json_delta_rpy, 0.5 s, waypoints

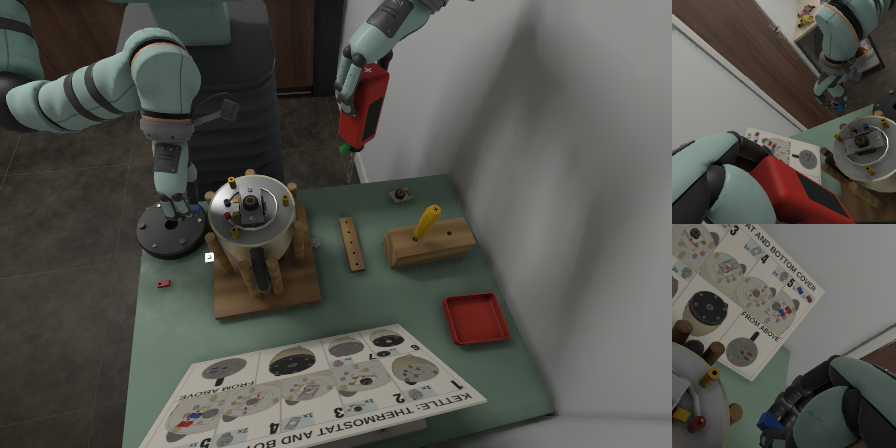R 425 -9 240, 0 1 -100, 95 -30 0, 7, tips 12 30 104, 18 49 105, 3 50 106. L 409 252 420, 0 0 -100, -58 82 0, 36, tips 10 -14 104, 17 -62 105, 4 -63 105. Base. Camera 740 130 693, -47 17 -87, 19 98 8

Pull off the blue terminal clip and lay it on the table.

{"right": {"position": {"x": 52.9, "y": -90.6, "z": -9.4}, "rotation": {"roll": 0.4, "pitch": 0.3, "yaw": 15.7}, "grip": 0.00, "thumb": {"thumb_x": 1.1, "thumb_y": 10.0, "thumb_z": -3.1}, "index": {"index_x": -0.2, "index_y": -7.1, "index_z": -1.8}, "middle": {"middle_x": 0.3, "middle_y": -4.7, "middle_z": -1.7}}, "left": {"position": {"x": -0.2, "y": -0.6, "z": 1.5}, "rotation": {"roll": 0.1, "pitch": 0.0, "yaw": 0.0}, "grip": 0.26, "thumb": {"thumb_x": 6.0, "thumb_y": -34.0, "thumb_z": -11.0}, "index": {"index_x": -0.7, "index_y": 20.6, "index_z": -6.5}, "middle": {"middle_x": 0.2, "middle_y": 13.4, "middle_z": -4.2}}, "base": {"forward": 0.2, "left": 0.1, "turn_left": 0.0}}
